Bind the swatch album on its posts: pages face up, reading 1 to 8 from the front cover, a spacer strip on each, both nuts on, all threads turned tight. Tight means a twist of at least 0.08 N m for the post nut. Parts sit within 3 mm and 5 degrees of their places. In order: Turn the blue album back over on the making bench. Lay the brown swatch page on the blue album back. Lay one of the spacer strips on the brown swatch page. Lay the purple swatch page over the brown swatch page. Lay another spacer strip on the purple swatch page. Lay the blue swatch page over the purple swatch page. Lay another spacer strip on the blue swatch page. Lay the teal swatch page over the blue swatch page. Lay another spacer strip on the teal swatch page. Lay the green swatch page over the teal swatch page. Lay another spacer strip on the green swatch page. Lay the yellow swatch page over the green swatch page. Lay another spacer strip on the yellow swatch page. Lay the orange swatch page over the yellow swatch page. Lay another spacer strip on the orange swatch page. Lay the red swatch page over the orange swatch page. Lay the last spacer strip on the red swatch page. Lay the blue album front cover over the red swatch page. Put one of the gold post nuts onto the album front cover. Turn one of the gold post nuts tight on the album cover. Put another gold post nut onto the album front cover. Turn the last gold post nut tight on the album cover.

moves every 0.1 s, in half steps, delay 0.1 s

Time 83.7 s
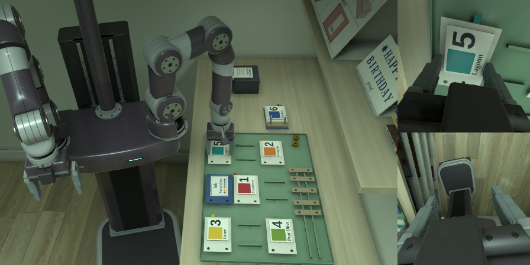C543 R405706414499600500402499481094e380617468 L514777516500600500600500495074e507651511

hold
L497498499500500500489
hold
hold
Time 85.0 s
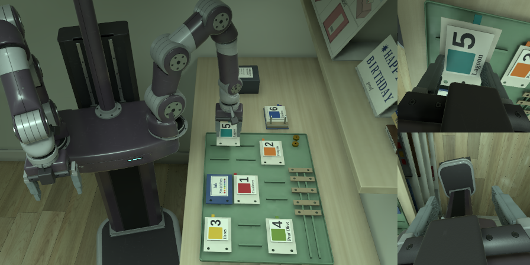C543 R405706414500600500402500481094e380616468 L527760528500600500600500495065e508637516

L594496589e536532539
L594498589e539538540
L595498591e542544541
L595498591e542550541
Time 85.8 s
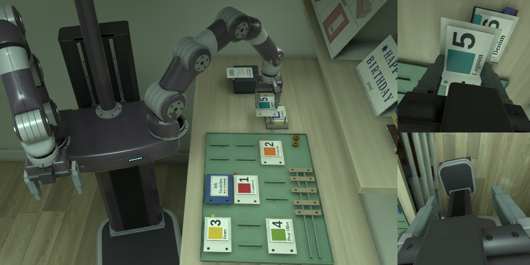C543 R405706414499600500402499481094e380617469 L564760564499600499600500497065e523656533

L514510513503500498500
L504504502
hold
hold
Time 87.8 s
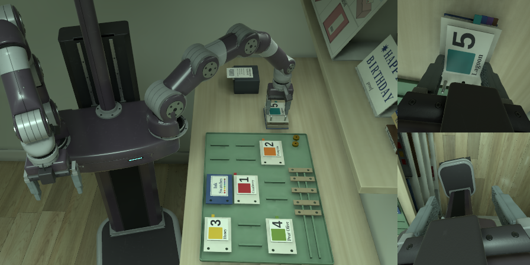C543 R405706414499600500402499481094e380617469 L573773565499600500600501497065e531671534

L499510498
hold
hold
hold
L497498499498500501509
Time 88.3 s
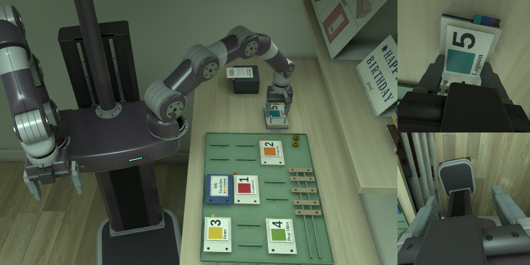C543 R405706414499600500402499481094e380617469 L573775565499600500600501497065e531672535

hold
hold
L499498498
L499492498
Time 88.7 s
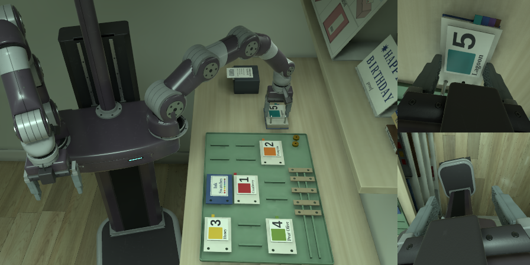C543 R405706414499600500402499481094e380617469 L573775565499600500600501497074e531672535

L499480498
L499458498
L500434496
L500434479500508500500
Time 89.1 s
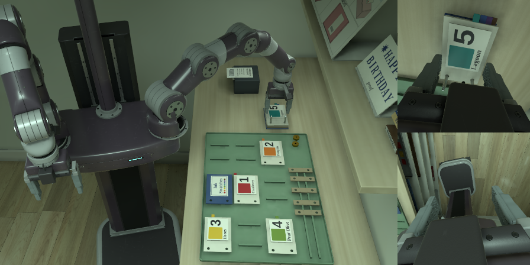C543 R405706414499600500402499481094e380617469 L574766565499600500600501497074e529666533

L501456453500518500500
L503480425500528500500
L507492395500538500500
L508496376500546500500
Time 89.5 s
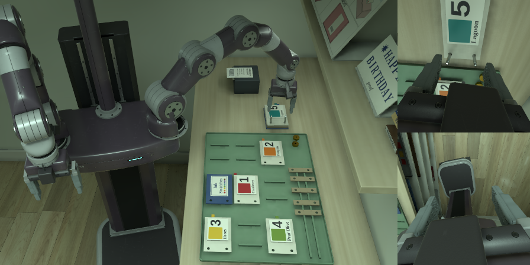C543 R405706414499600500402499481094e380617469 L574761553500600500598501481074e529659528

L508498369500550500500
L506498370498550501500
L506498370497550499500
L509498371497550499500
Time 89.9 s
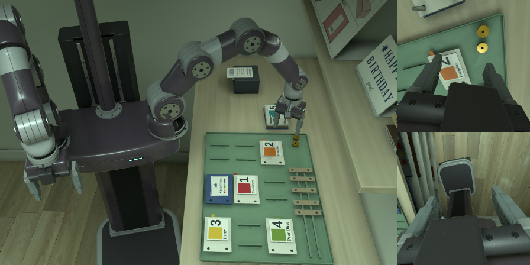C543 R405706414499600500402499481094e380617469 L577760524499600501584501446074e531653512

L509498371498550501500
L508500369498550501500
L508500369497548499500
L510504368497550499500
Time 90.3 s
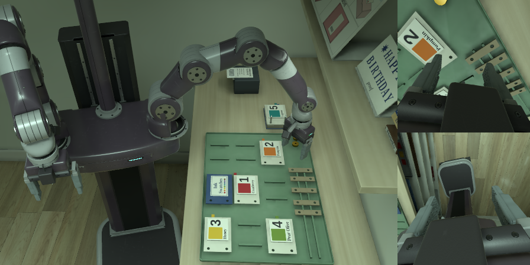C543 R405706414499600500402499481094e380617469 L579761496500600501558501419074e532652496

L508512369497550499500
L508518369497550499500
L511520370497550499500
L509522378497546499500
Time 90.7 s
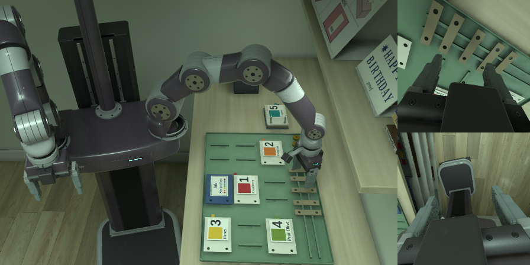C543 R405706414499600500402499481094e380617469 L582764467500600501524501403074e534656479

L508522392497542499500
L506516421497532499500
L504510454497518499500
L501504481
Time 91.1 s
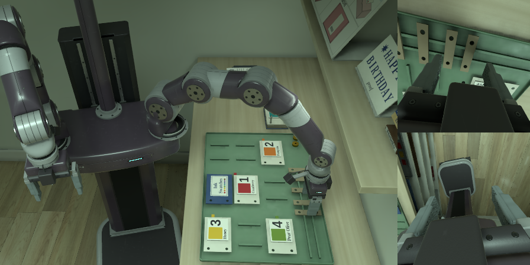C543 R405706413499600500402499481094e380617469 L584768446500600500496500400074e535665465

L500500496
hold
hold
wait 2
L498498501500502500500
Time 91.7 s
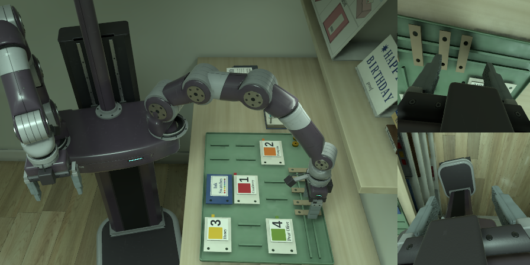C543 R405706414499600500402499481094e380617469 L584769445500600500496500400074e535665465

L499496503
hold
hold
hold
L497506502500500500460
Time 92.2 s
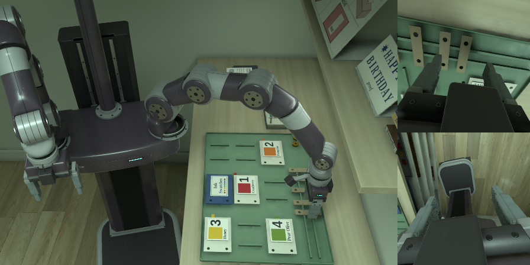C543 R405706414499600500402499481094e380617469 L584769445500600500495500400074e535665465

L497516502500500500460
L498522501500500500466
L497524502
L497522502
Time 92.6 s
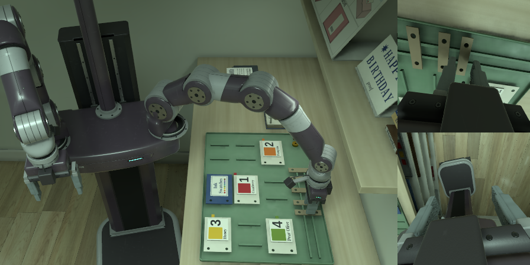C543 R405706414499600500402499481094e380617469 L584773445500600500495500400028e536669464

L498520501
L498514501
L498508501
hold
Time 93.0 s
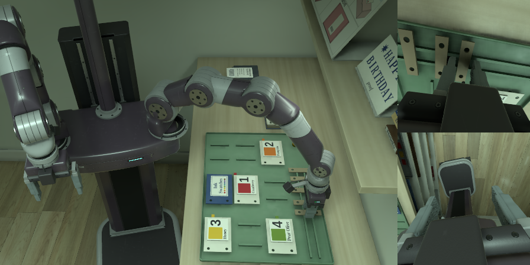C543 R405706414499600500402499481094e380617469 L584777445500600500495500400028e537671464

hold
hold
L498498501499500498488
hold
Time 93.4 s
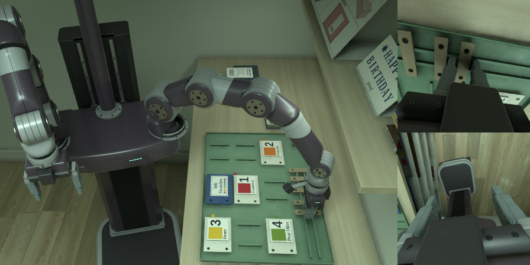C543 R405706414499600500402499481094e380617469 L584777445500600500495500400027e537671464

hold
hold
L498492501500500500497
L498480501
L496460509
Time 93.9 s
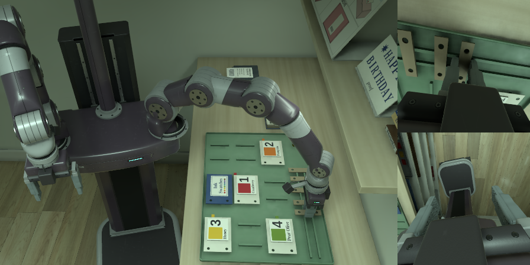C543 R405706414499600500402499481094e380617469 L584776445500600500495500400019e537670464

L497434523
L495430549
L494448579
L492470603501498502500
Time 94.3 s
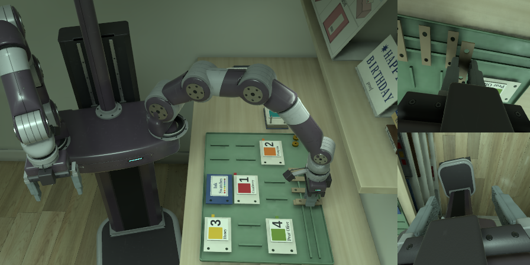C543 R405706414499600500402499481094e380617469 L583764453501600499495499400019e534658471

L492488620
L492498627
L492500627
L490498628
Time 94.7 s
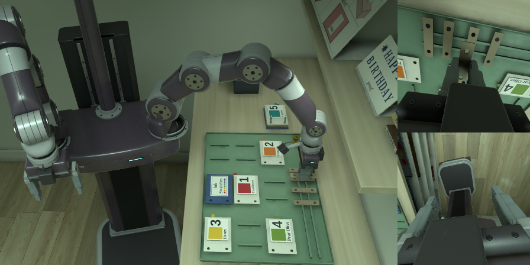C543 R405706414499600500402499481094e380617468 L582762475500600499496499400019e534655482

L490498628
L491498625
L493500628
L493500628
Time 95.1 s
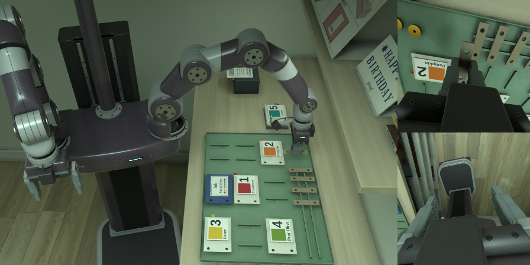C543 R405706414499600500402499481094e380617469 L580762506500600499496499400019e533653502

L492500627502498499500
L492498615
L493498601
L495500576503500501500
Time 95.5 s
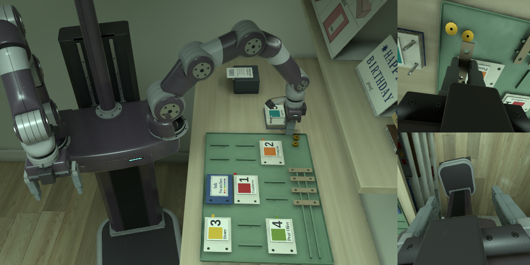C543 R405706414499600500402499481094e380617469 L578762532500600499496499400019e531656516

L495500544
L499498519
L499498505
hold
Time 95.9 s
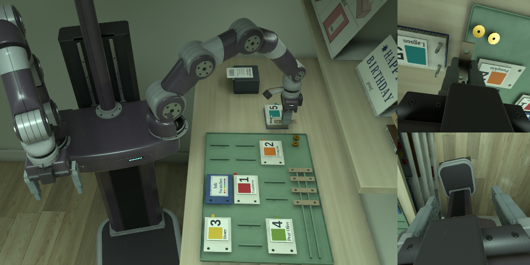C543 R405706414499600500402499481094e380617469 L578762541500600500496500400019e531657519

hold
hold
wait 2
L498498497
hold
